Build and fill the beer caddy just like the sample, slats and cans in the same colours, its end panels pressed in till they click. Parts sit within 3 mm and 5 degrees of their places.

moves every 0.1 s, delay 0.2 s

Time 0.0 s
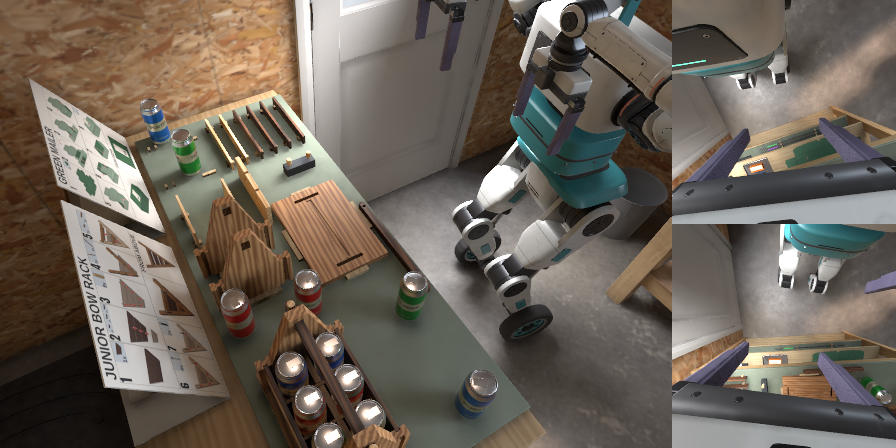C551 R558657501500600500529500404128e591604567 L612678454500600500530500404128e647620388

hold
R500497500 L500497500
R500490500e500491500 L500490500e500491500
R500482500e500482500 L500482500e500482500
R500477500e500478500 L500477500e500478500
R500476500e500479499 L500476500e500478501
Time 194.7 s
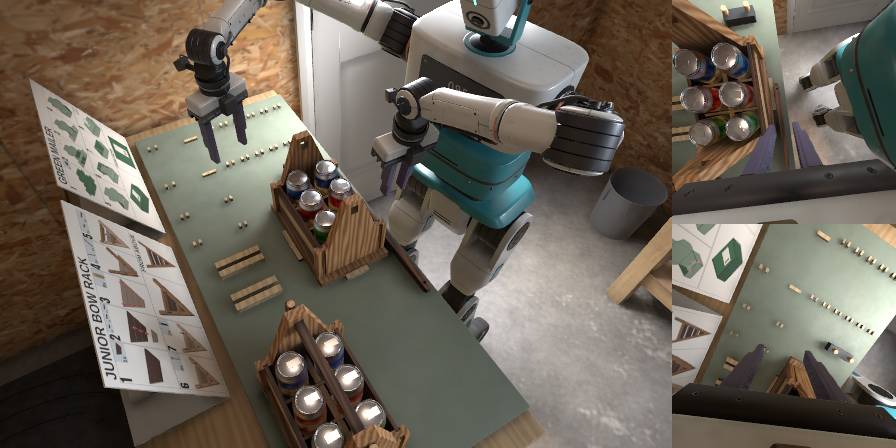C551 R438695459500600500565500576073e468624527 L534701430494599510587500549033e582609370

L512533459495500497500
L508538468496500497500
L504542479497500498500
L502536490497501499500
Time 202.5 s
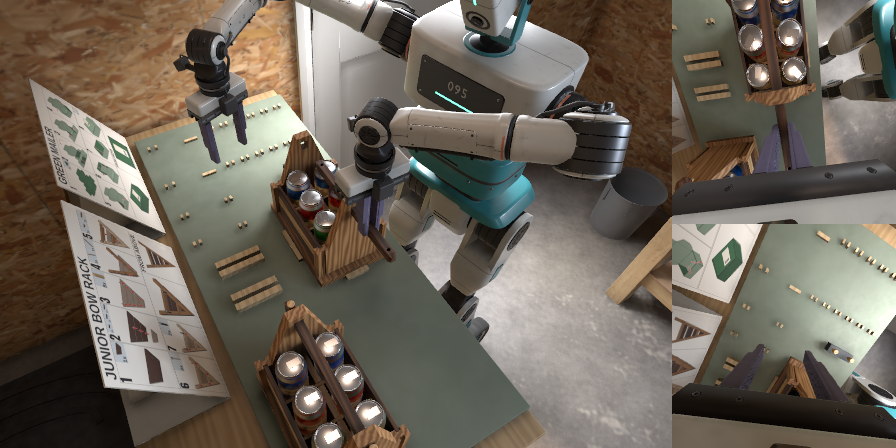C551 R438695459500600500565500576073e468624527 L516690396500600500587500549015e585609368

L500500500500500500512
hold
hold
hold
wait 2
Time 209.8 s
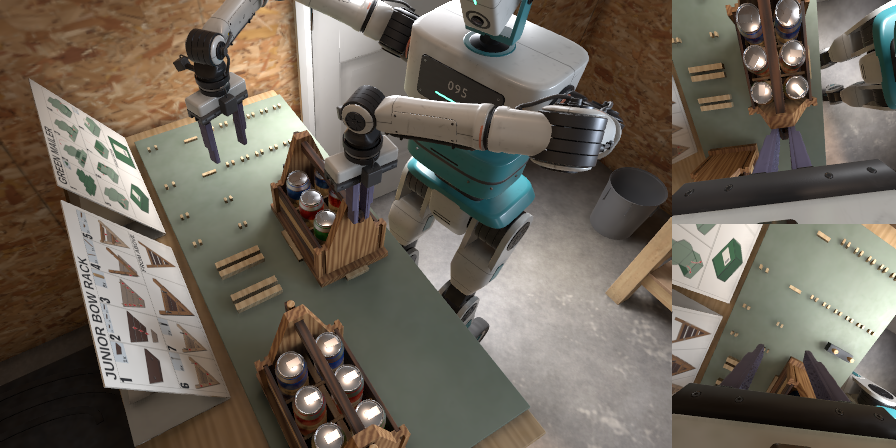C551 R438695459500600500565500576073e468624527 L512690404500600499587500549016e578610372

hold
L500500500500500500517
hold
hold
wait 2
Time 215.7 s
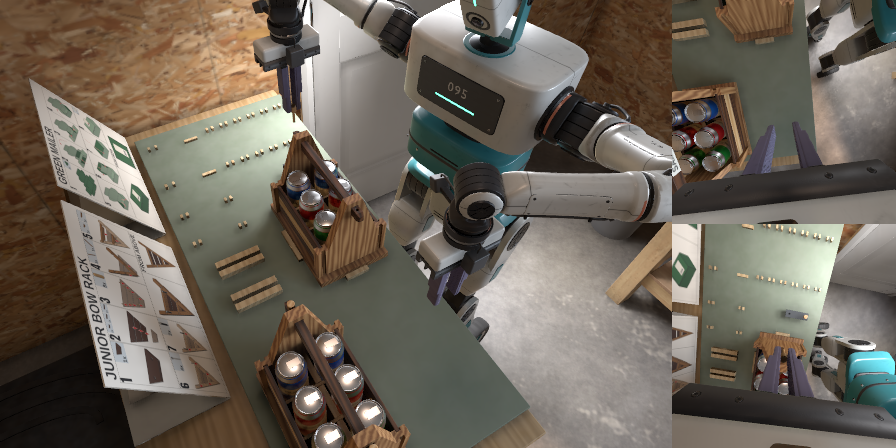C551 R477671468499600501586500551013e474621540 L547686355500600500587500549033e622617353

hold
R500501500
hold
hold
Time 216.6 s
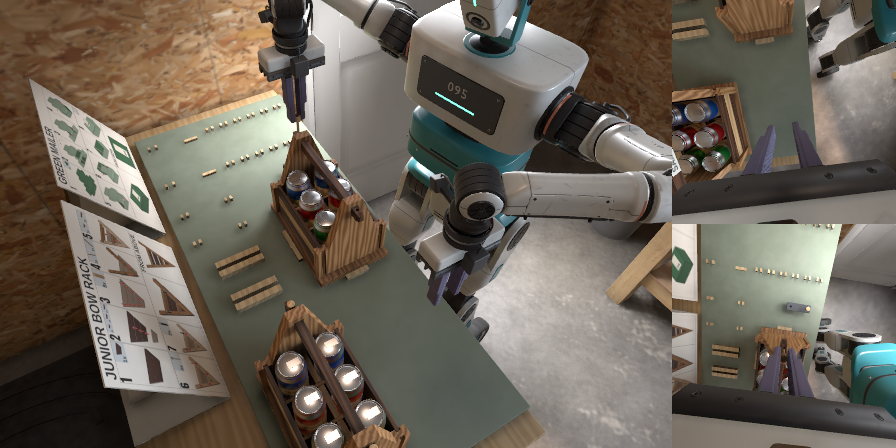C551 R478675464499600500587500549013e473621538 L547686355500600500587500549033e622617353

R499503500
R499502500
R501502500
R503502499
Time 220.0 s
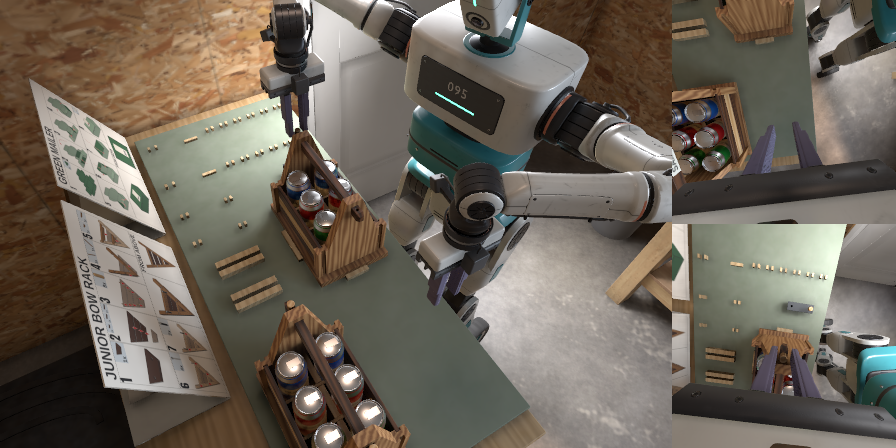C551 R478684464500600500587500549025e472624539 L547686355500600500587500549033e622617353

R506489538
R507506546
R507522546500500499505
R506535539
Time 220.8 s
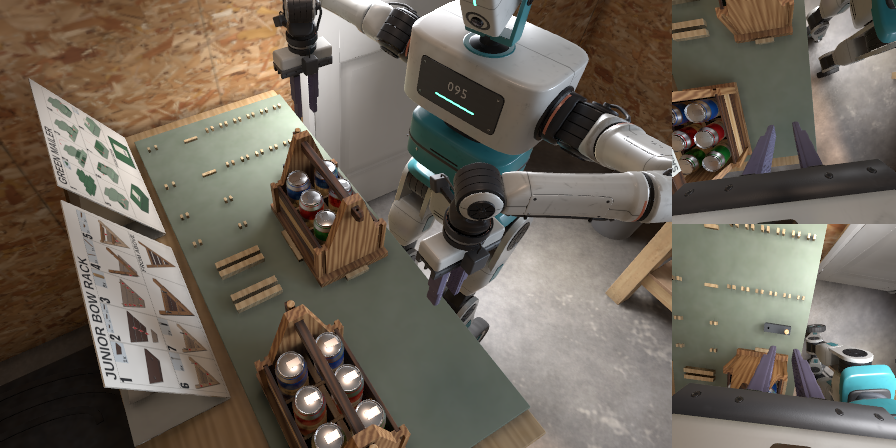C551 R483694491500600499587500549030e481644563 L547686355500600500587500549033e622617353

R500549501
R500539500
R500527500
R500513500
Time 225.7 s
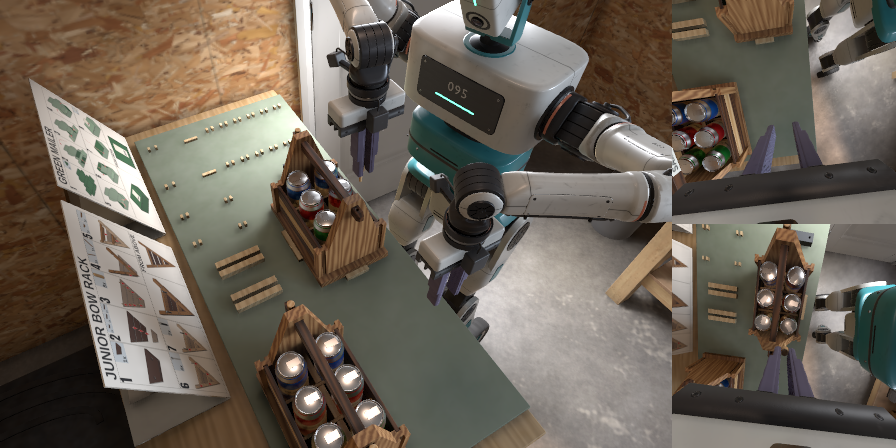C551 R513668412501600501587499549012e495592487 L547686355500600500587500549033e622617353

R497515491
R499508498
hold
hold
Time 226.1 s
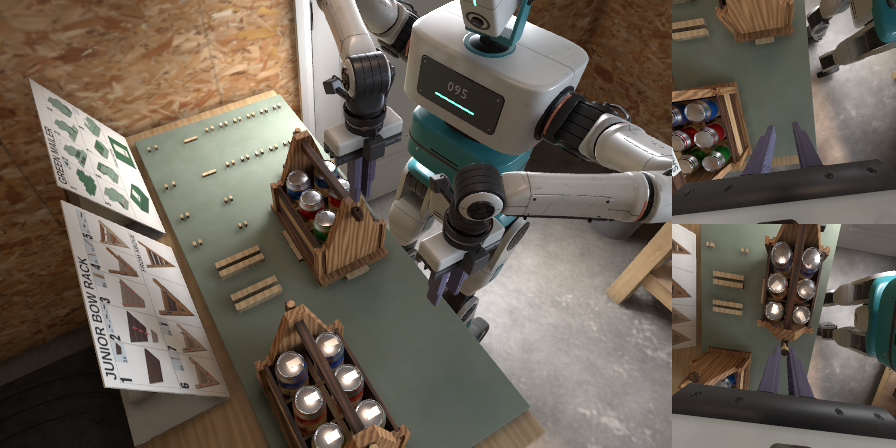C551 R512673403500600500587500549012e496597476 L547686355500600500587500549033e622617353

hold
R499504501
R499507501
R499507500
R499504500
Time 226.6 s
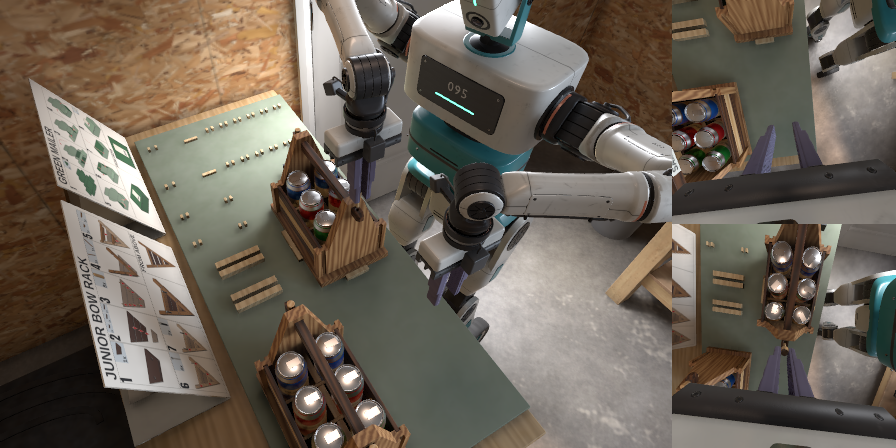C551 R512674403500600500587500549012e496597476 L547686355500600500587500549033e622617353

R499503501
R499502501
R501502500
R503502499
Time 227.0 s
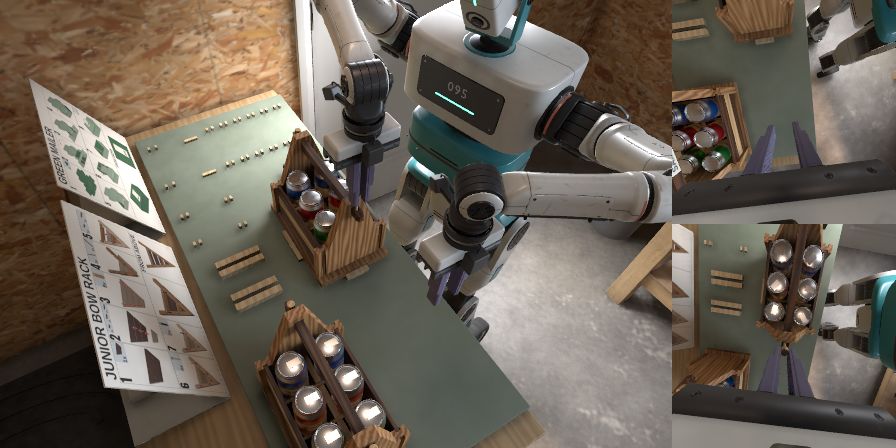C551 R511677403500600500587500549012e495597476 L547686355500600500587500549033e622617353

R502502500
R499501501
R498500500
R499500498
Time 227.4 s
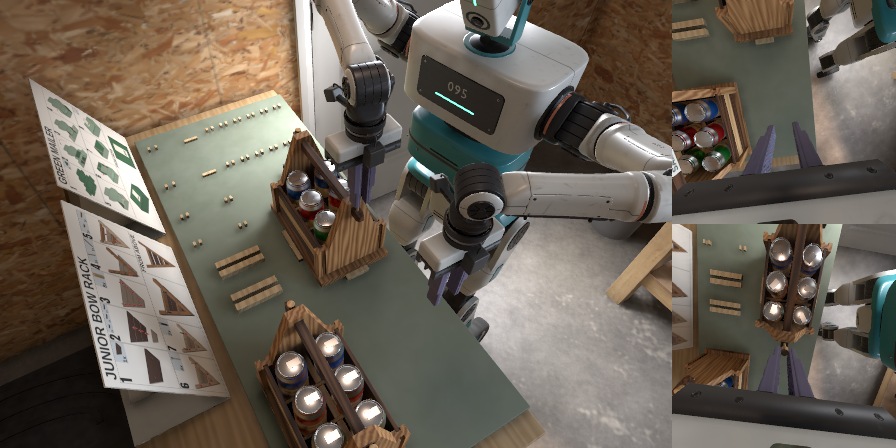C551 R512677403500600500587500549012e496597476 L547686355500600500587500549033e622617353

hold
R500501500
hold
hold
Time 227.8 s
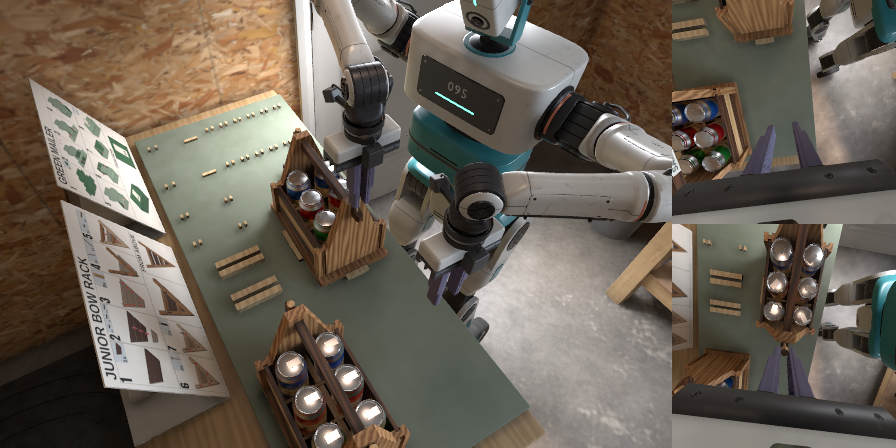C551 R512677403500600500587500549012e495598476 L547686355500600500587500549033e622617353

hold
R500504500
R500509500
R500513500
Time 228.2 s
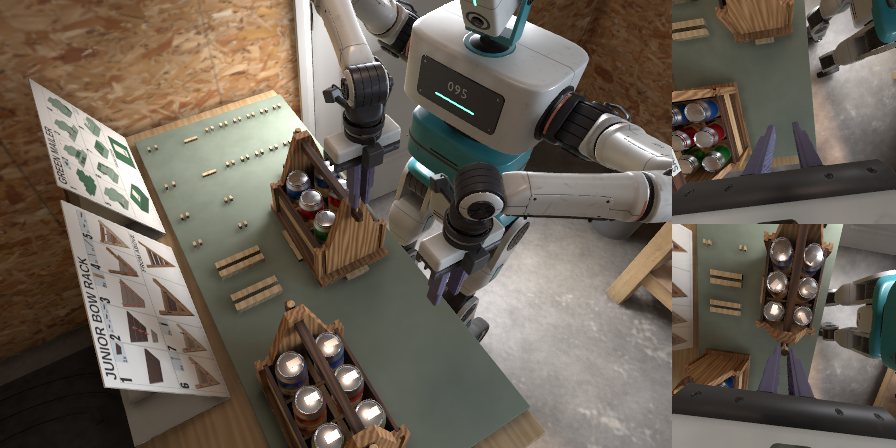C551 R512678403500600500587500549012e495598476 L547686355500600500587500549033e622617353

R500513500
R500511500
R500508500
hold
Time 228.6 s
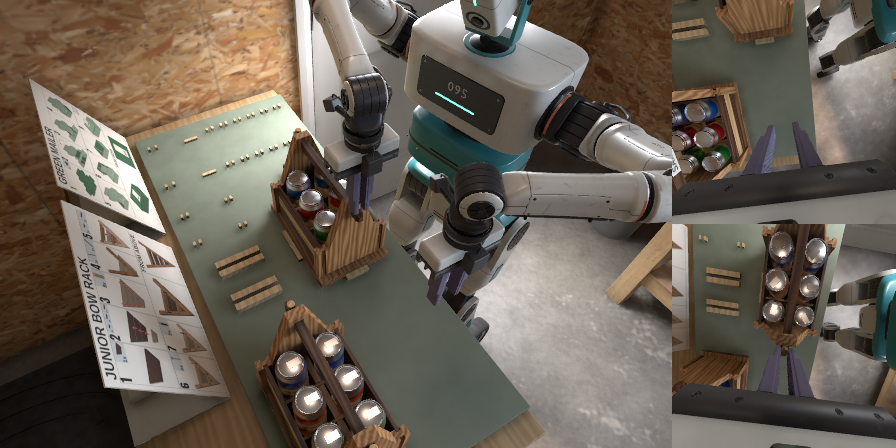C551 R511683403500600500587500549012e495599475 L547686355500600500587500549033e622617353

hold
hold
R500500500500500500510
R500500500500500500509
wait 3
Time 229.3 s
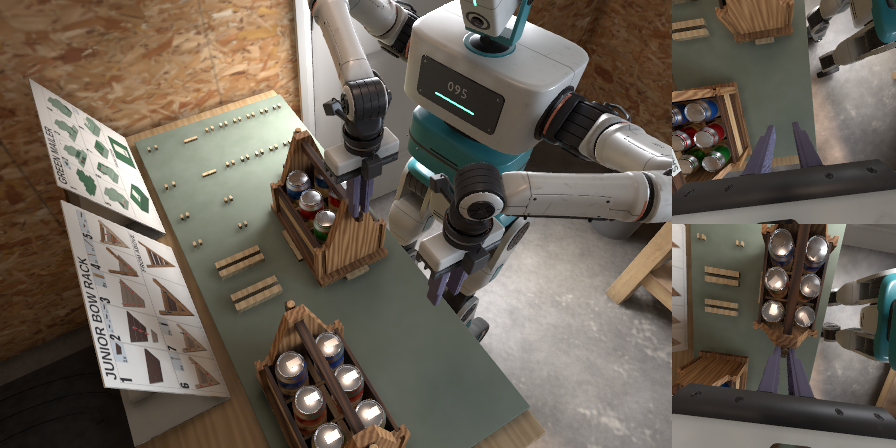C551 R512684403500600500587500549012e494600474 L547686355500600500587500549033e622617353

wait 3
R500489501
R501476503
R503466512
R507464523
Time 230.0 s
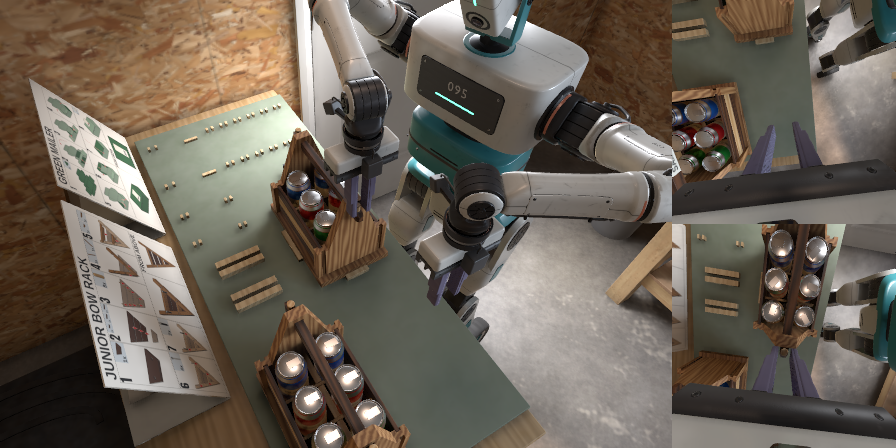C551 R511683403500600500587500549021e494599475 L547686355500600500587500549033e622617353

R509471534
R511481539500500500539
R509489534
R507493524501500500500
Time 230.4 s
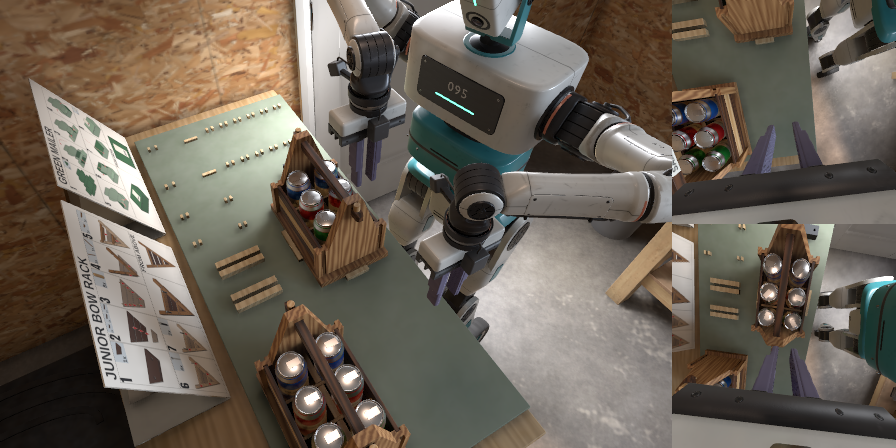C551 R514668413500600499587500549021e495592486 L547686355500600500587500549033e622617353

R503497512
hold
hold
hold
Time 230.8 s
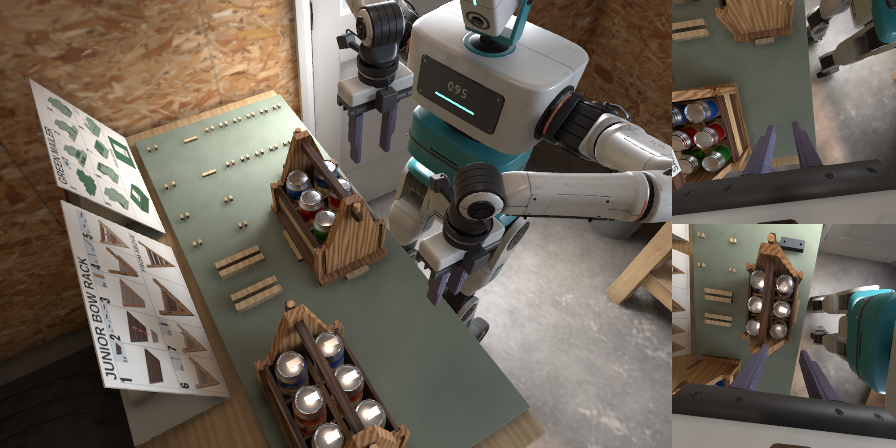C551 R517665424500600499587501549060e495589496 L547686355500600500587500549033e622617353

hold
hold
hold
hold
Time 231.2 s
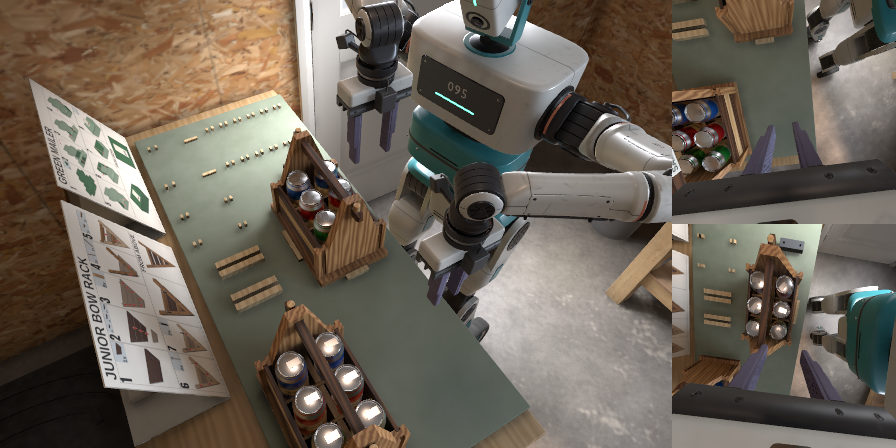C551 R517665424500600500587500549060e495589495 L547686355500600500587500549033e622617353

hold
hold
hold
hold
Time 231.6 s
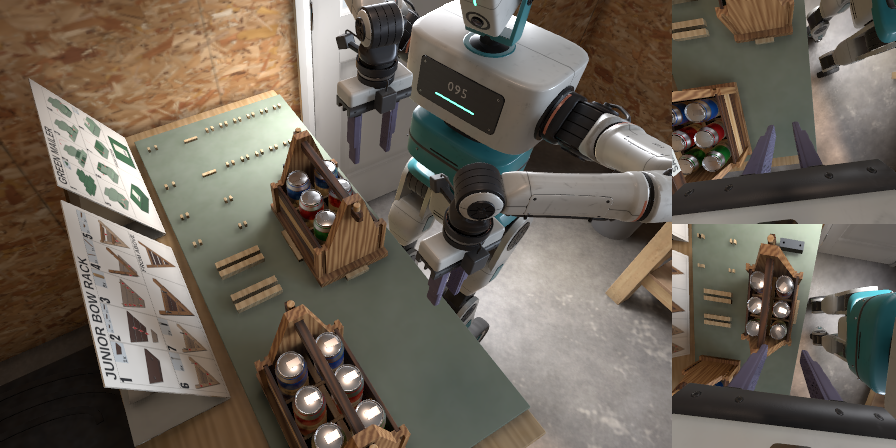C551 R517665424500600500587500549060e495589495 L547686355500600500587500549033e622617353

hold
hold
hold
hold
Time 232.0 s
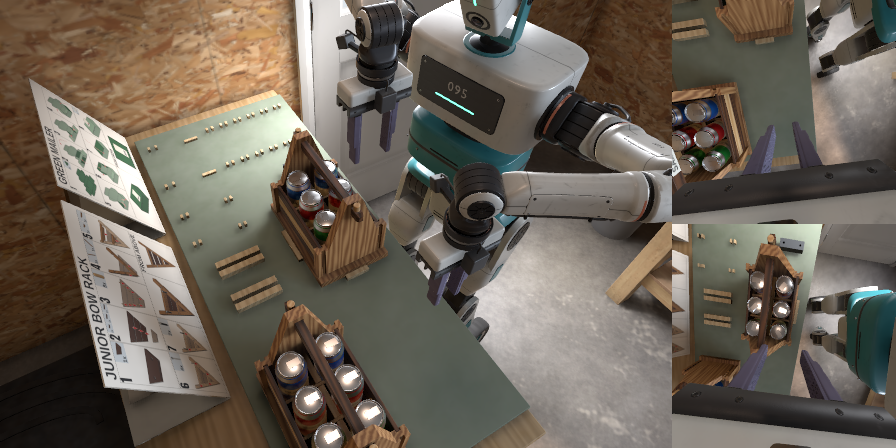C551 R517665424500600500587500549060e495589495 L547686355500600500587500549033e622617353

done
